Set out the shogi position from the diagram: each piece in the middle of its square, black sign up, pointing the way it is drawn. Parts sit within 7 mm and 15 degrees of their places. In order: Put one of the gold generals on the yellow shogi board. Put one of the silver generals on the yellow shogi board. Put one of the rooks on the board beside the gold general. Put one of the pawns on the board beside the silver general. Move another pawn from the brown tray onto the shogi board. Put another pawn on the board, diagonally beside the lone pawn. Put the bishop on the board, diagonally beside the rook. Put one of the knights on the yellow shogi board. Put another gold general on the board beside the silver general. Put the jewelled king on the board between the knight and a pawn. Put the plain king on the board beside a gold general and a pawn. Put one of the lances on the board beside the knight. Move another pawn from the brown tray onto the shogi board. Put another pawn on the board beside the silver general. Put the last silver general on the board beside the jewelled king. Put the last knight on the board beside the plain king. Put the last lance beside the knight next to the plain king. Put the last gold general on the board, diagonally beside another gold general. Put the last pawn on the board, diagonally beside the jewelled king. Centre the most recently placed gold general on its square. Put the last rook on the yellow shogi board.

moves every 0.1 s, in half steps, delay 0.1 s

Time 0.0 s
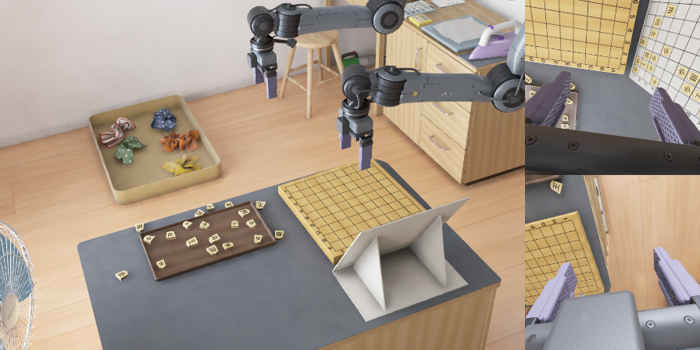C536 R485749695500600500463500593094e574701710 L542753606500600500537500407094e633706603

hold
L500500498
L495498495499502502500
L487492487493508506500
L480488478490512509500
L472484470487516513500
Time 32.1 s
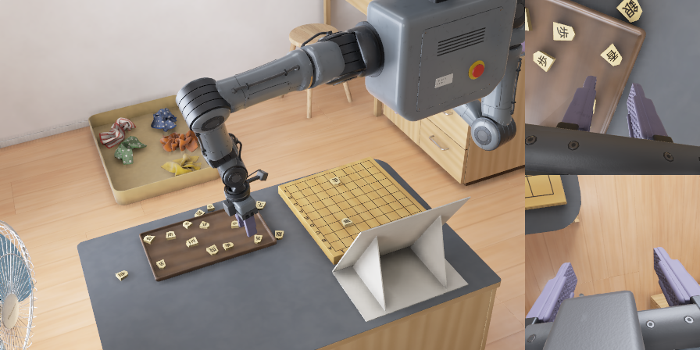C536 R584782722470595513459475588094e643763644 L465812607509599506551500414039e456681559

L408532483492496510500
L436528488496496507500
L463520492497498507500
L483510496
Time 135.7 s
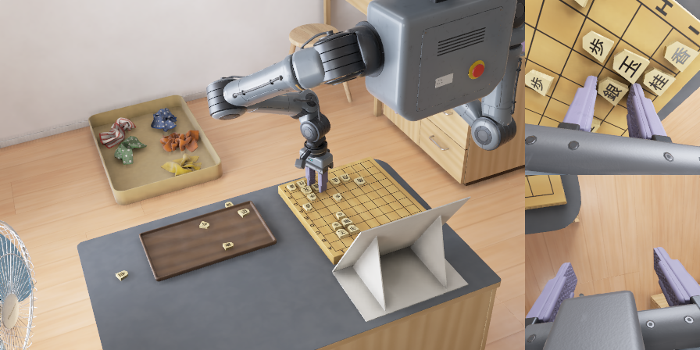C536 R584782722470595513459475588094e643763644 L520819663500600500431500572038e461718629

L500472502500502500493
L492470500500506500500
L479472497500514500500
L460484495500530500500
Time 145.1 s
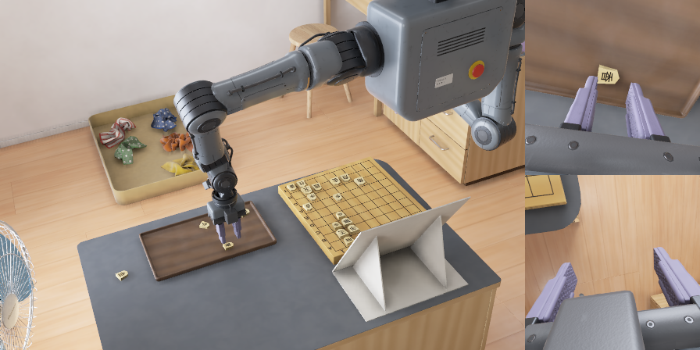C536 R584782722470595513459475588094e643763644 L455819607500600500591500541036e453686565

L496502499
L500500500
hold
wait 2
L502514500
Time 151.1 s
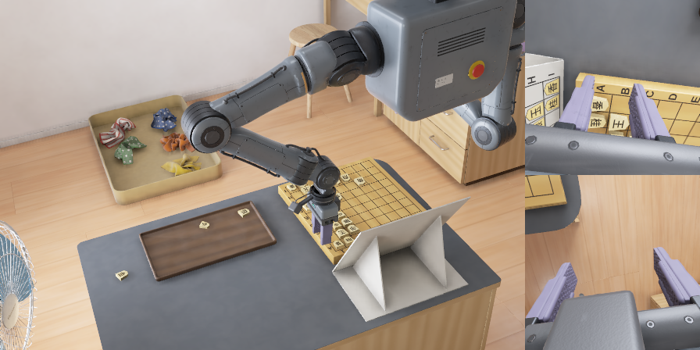C536 R584782722470595513459475588094e643763644 L517811595496600499465500594042e454701570

L373500485496512509500
L371500485496512509500
L372500487496512511500
L372498487496512511500
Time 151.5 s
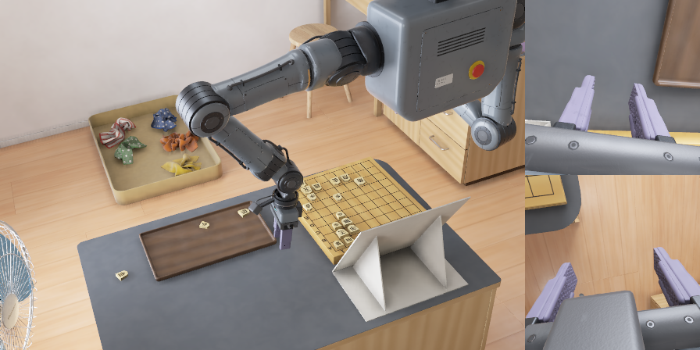C536 R584782722470595513459475588094e643763644 L489811592488599497474500596042e455685561

L372498487498512511500
L372500487498512511500e513474476
L374500487498512511500
L374498489499512513500
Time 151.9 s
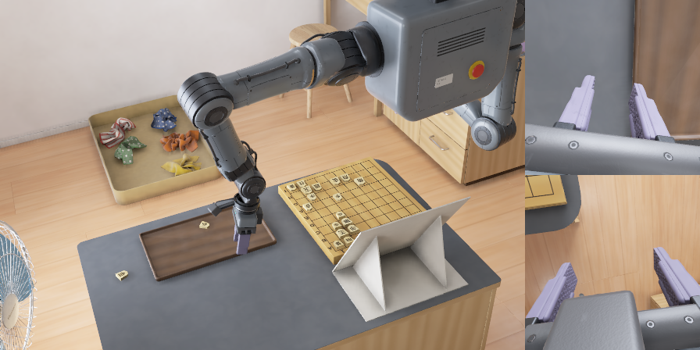C536 R584782722470595513459475588094e643763644 L460811589480598497483500599042e458677556

L372498487499512513500
L372500487498512511500
L372498489498512511500
L374498489499512513500
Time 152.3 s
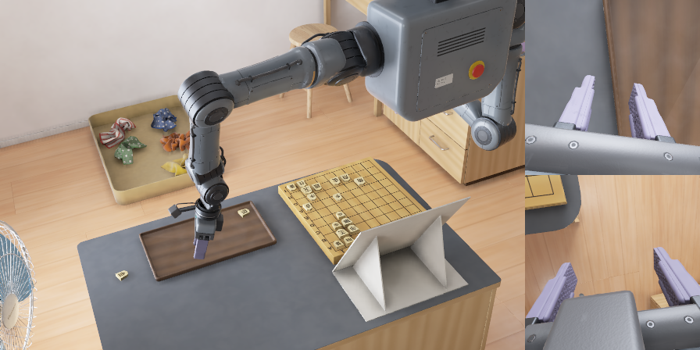C536 R584782722470595513459475588094e643763644 L432811587472596498492500600042e458675555

L374498489499512513500
L372500489501512512500
L372512487500512510500
L376524488500512510500
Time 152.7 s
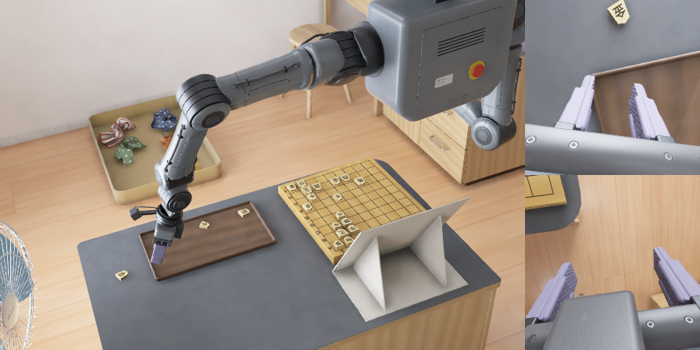C536 R584782722470595513459475587094e643763644 L404811584464593501501500600042e456679558

L393530490500512510500
L412530492500510510500
L439526496
L465520498499502504500
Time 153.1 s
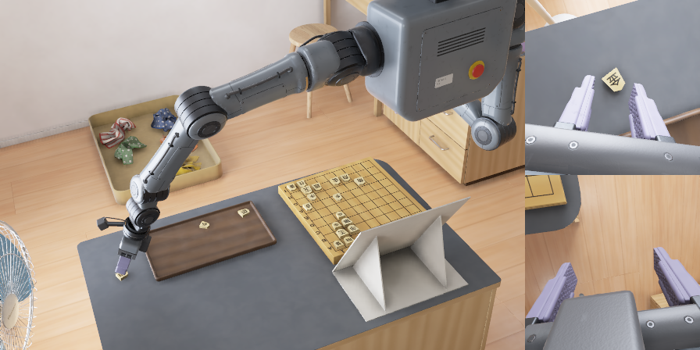C536 R584782722470595513459475588094e643763644 L380818582458591504510500600042e452693570

L485512499
L498504499500502502500
hold
hold
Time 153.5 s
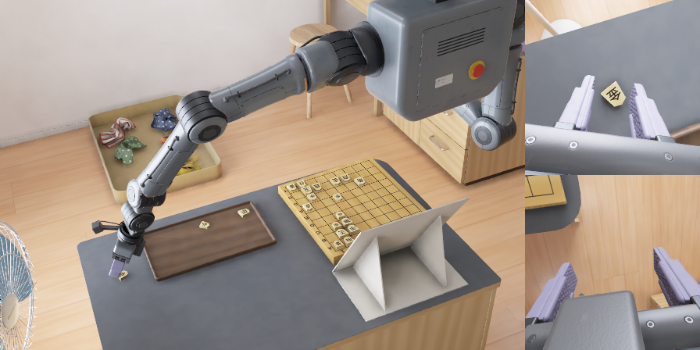C536 R584782722470595513459475587094e643763644 L378820582457590505511500599042e452695571

hold
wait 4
L499514506500498500500
L500528510e496524526
L502530510
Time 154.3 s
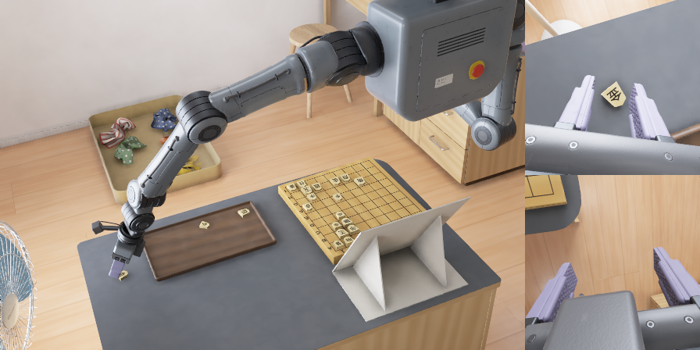C536 R584782722470595513459475588094e643763644 L378820582456590504510500599042e452696572

L499522504
L500516498
L502510500500500500486
L500504500
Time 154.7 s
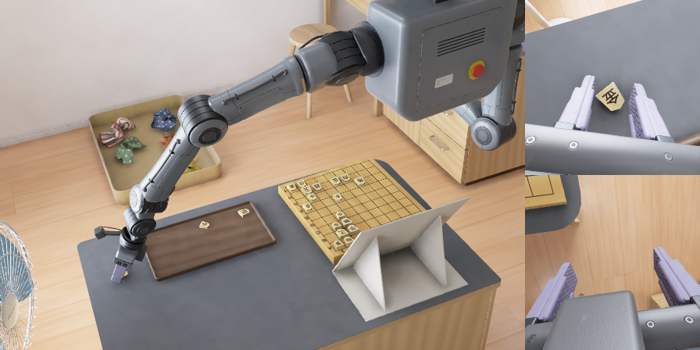C536 R584782722470595513459475588094e643763644 L378826584457590504510500600042e452701576

hold
hold
hold
hold
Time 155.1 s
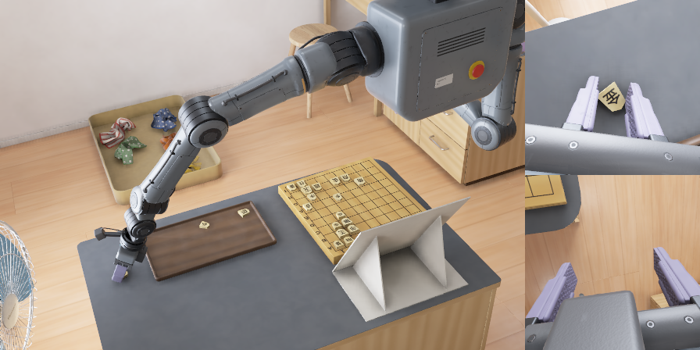C536 R584782722470595513459475588094e643763644 L378826584456590505510500600033e452702576

L500498500500500500493
L500484500500500500504
L502466501
L510454506500504500500
L522450515500510500500
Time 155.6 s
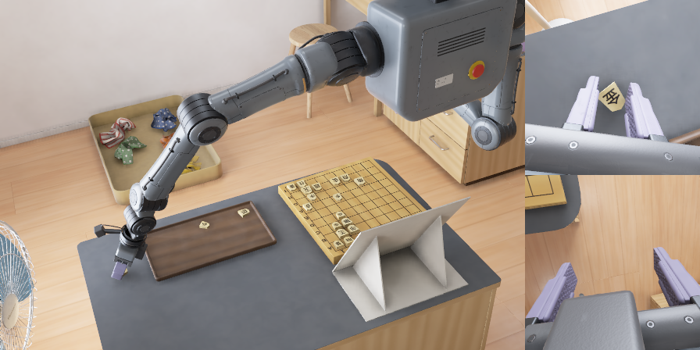C536 R584782722470595513459475587094e643763644 L378823584456590504510500600033e452698574

L546450530500518498500
L567454548500526498500
L588472561500534500500
L603492572500540500500
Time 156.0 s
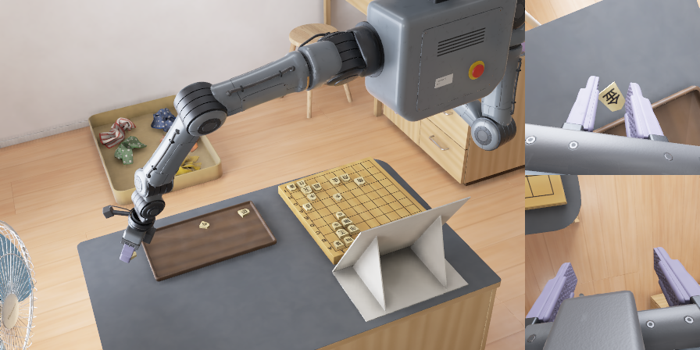C536 R584782722470595513459475588094e643763644 L388812590458590510523500597033e454685564

L611502577502542500500
L613502576501542498500
L610500573500540498500
L610500575500540500500
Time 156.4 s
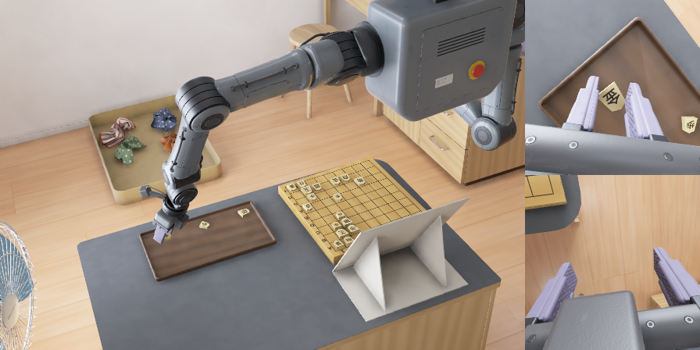C536 R584782722470595513459475588094e643763644 L412811606463590522551500586033e456681560

L610502575502542500500
L612502574500542500500
L612500572500542500500
L612500574501542498500
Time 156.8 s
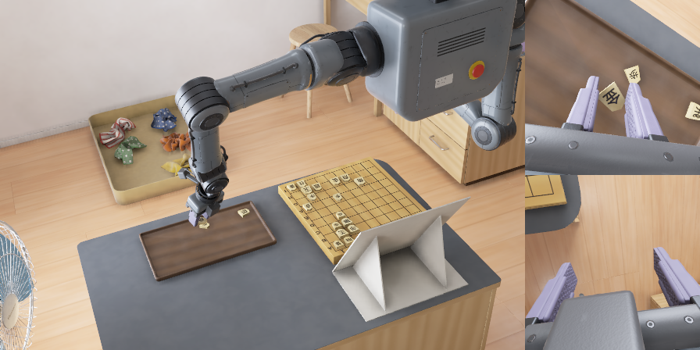C536 R584782722470595513459475588094e643763644 L436811622471590532575501566033e455682561

L612502572500542498500
L612502572500542500500
L612500574502540500500
L612500572500540498500e488540544
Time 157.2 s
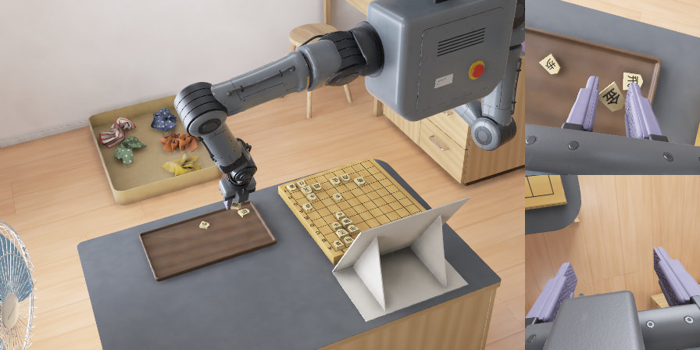C536 R584782722470595513459475588094e643763644 L461811638483590540592500538033e453688566

L613500570500542498500e489544556
L612500574500542500500e490548560
L611500570500540500500e494552569
L613500568500540500500e498552577
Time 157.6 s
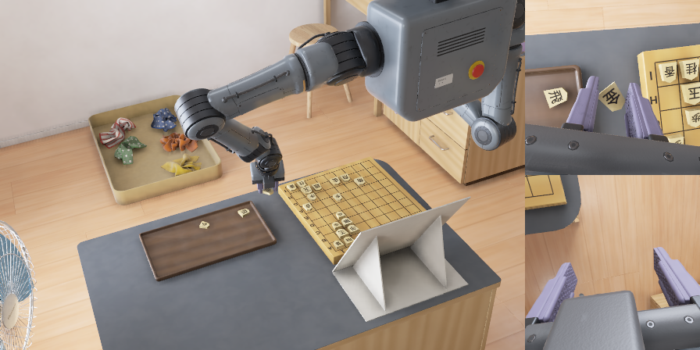C536 R584782722470595513459475588094e643763644 L486811654497590543600500507033e451698577

L611498570500542500500e502552586
L611500568500540498500e508550593
L597502561500536498500e513544589
L579506549500530500500e516536576
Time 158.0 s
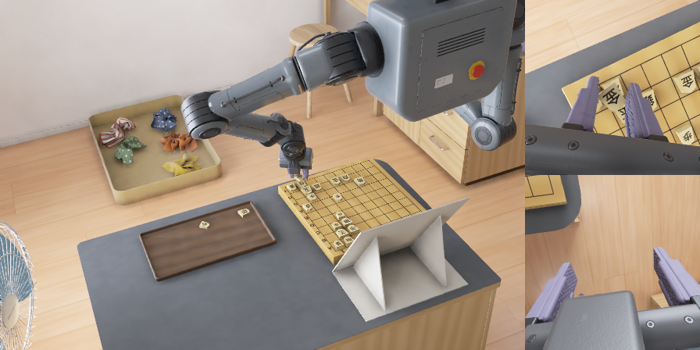C536 R584782722470595513459475588094e643763644 L511811669510590542597500476033e451709596

L555512532500520500500
L533514519500512500500
L514510507
hold
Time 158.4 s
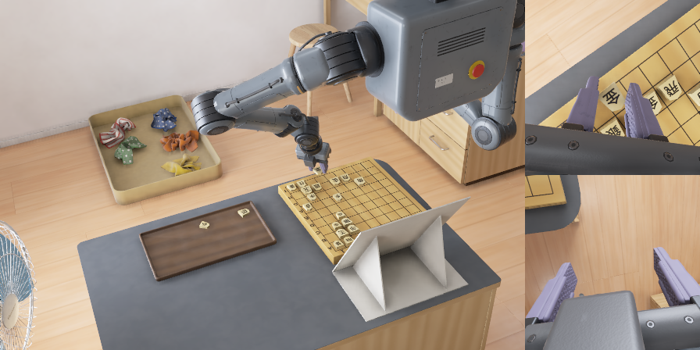C536 R584782722470595513459475587094e643763644 L524813678517590540592500460033e455716609

hold
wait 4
L500500498
hold
hold
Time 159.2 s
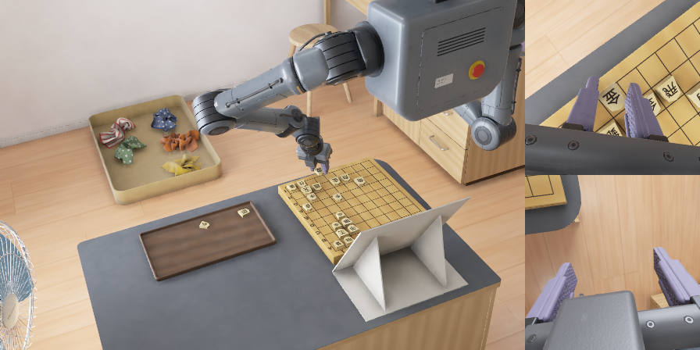C536 R584782722470595513459475588094e643763644 L524813678517590540592500460033e455716609

hold
L502510500
L502520500
L502522500
L500520502
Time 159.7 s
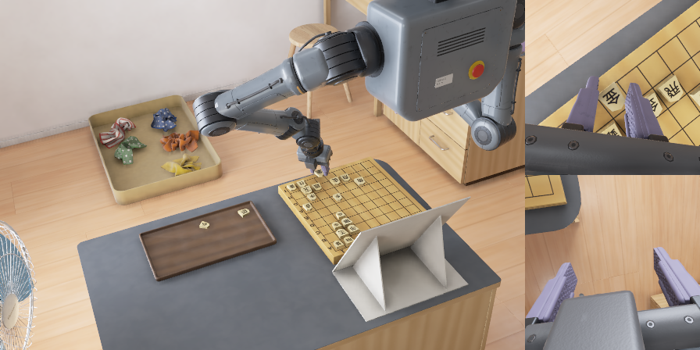C536 R584782722470595513459475588094e643763644 L524816677517590540592500460033e455717609

L499516502
L500508500500500500510
L500504500500500500506
hold
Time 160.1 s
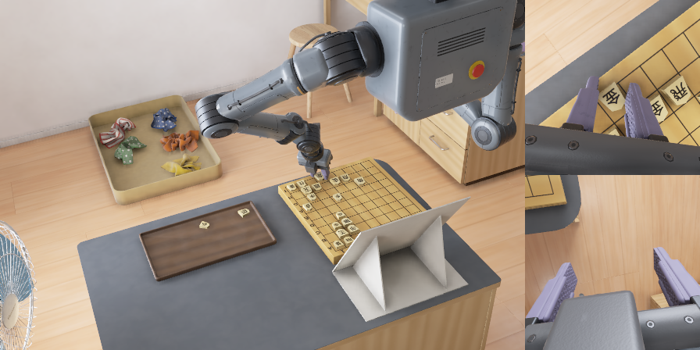C536 R584782722470595513459475588094e643763644 L524819678517590540592500460033e456719610

hold
hold
hold
L500498500
L500486500
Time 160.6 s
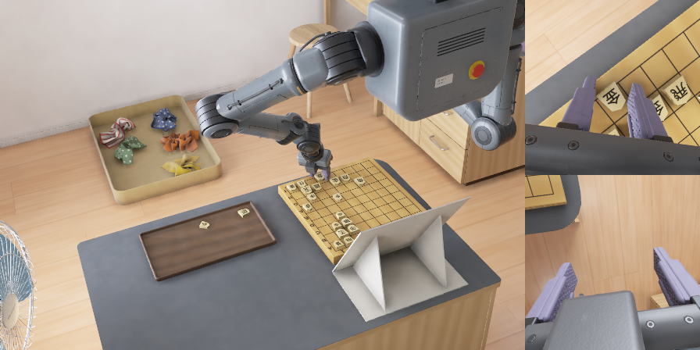C536 R584782722470595513459475588094e643763644 L524819678517590540592500460039e456719610

L498472499
L488464495498502500500
L476462487496506501500
L451476475495510503500
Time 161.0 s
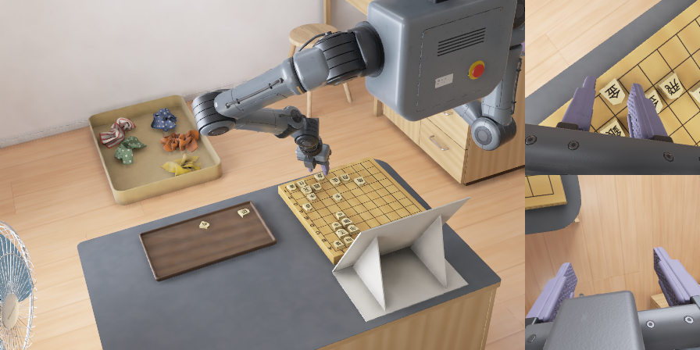C536 R584782722470595513459475588094e643763644 L523813677518591539591500459039e455716608

L427494462491516504500
L406502450487520507500
L392502443486524510500
L385502441486524510500
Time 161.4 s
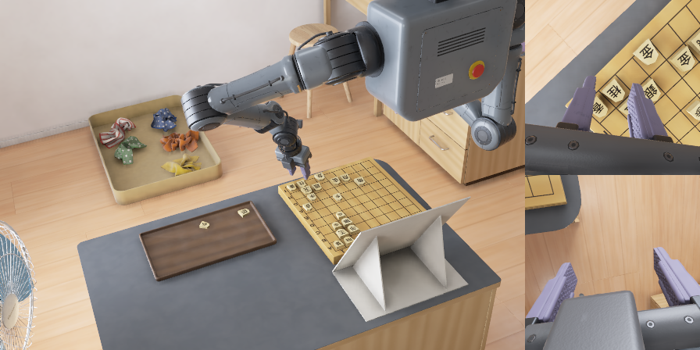C536 R584782722470595513459475587094e643763644 L505811668518594530585501447039e450707600

L383502439486524510500e490452457
L383500439486526510500
L383500441486526511500
L383502439487524513500
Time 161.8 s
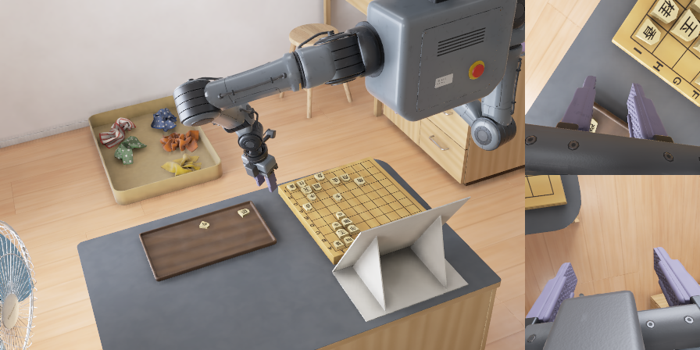C536 R584782722470595513459475587094e643763644 L479811654515597516573500432039e448697589

L383504439487524513500
L383512439489524513500
L386520443489524513500
L399528448491522512500
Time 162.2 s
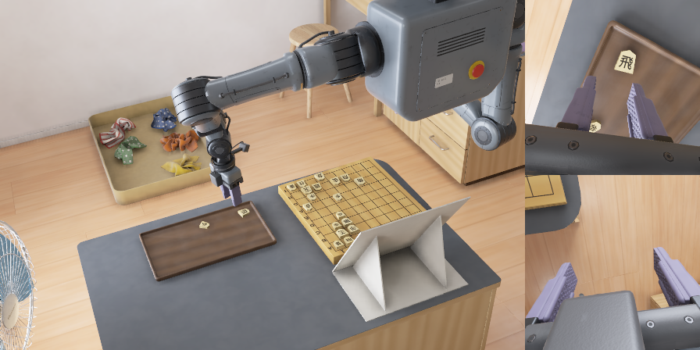C536 R584782722470595513459475588094e643763644 L450814640506600504558500418039e449693583

L416532458493518512500
L442528473496512509500
L466518485497506505500
L484510493499502502500
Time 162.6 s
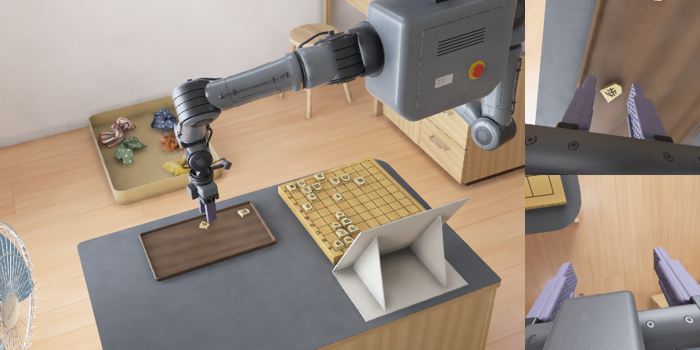C536 R584782722470595513459475588094e643763644 L437819633501600500549500413039e449694584

hold
hold
L500500500
L500502500
L500512498500502500500
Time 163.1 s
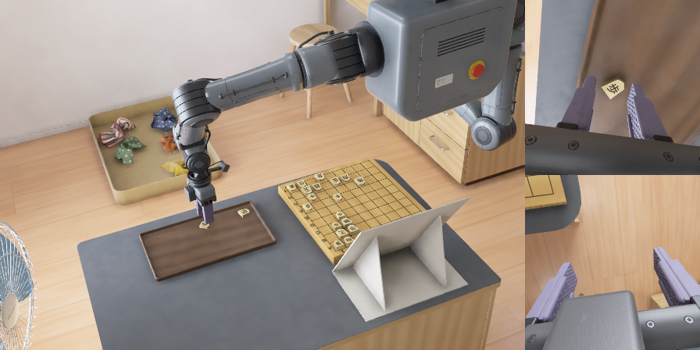C536 R584782722470595513459475587094e643763644 L436820633500600500549500413039e449695584

L501524496
L503528497e498508519
L502524500
L499514502
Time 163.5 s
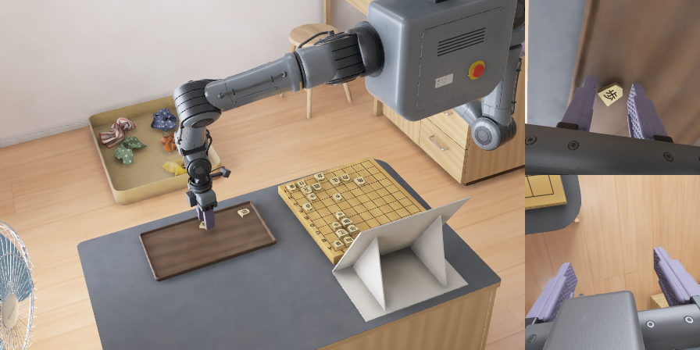C536 R584782722470595513459475588094e643763644 L436825632500600500548500412039e448697588

L500508498500500500485
L500504498
hold
hold
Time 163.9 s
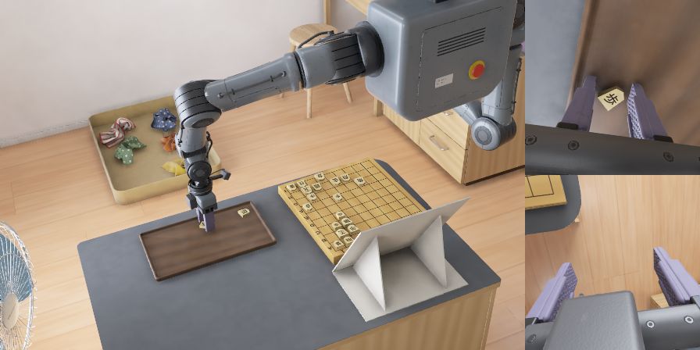C536 R584782722470595513459475587094e643763644 L436826632500600500548500412039e448697588

hold
hold
L500496500
L500484500500500500494
L502468501
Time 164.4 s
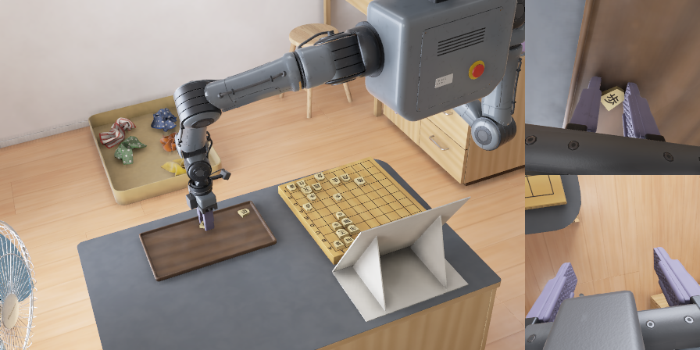C536 R584782722470595513459475588094e643763644 L436826632500600500548500412029e448697588

L511454502500502500500
L524450507500506500500
L550454513500514500500
L574464519500520500500
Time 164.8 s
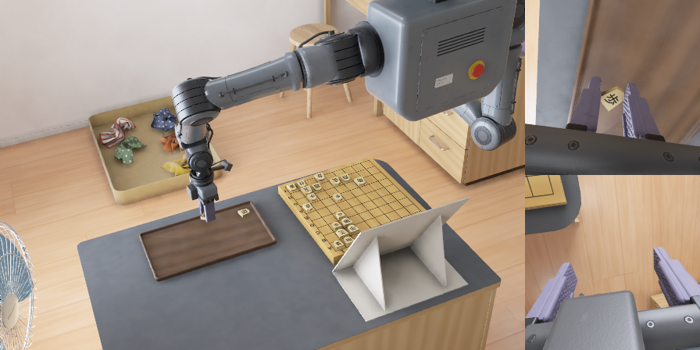C536 R584782722470595513459475588094e643763644 L439817633500600500546500411029e448693583

L596482525498524500500
L612494529498528500500
L620500531500532498500
L620500531500532498500
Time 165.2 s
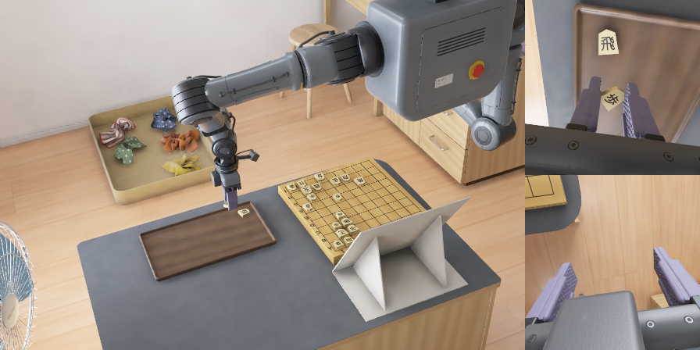C536 R584782722470595513459475588094e643763644 L462812639499600500526500404029e448694586

L620500529500530500500e498528560
L618500532500530500500e501532574
L618502532500532498500e506536585
L620502529500532498500e514540595
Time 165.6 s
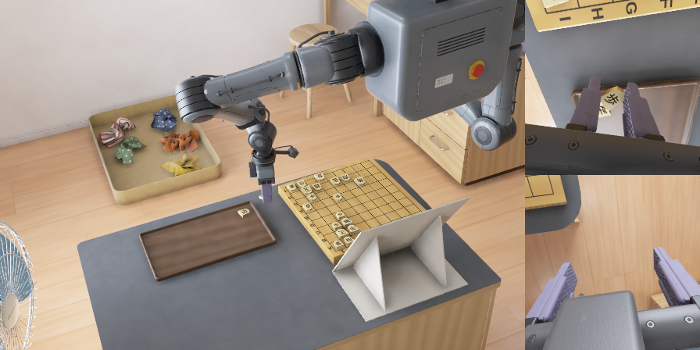C536 R584782722470595513459475588094e643763644 L485812644500600500506500400029e448699597

L620500529500530500500
L616500528500530500500
L603502527500526500500
L583506521500522500500
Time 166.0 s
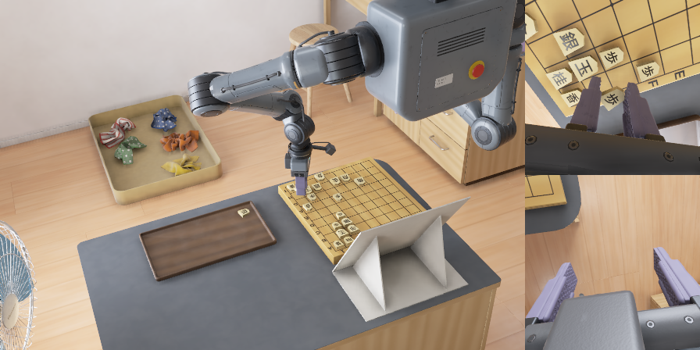C536 R584782722470595513459475588094e643763644 L512812651500600500482500402029e453708619

L557512513500516500500
L535516508500508500500
L515510503500504500500
hold
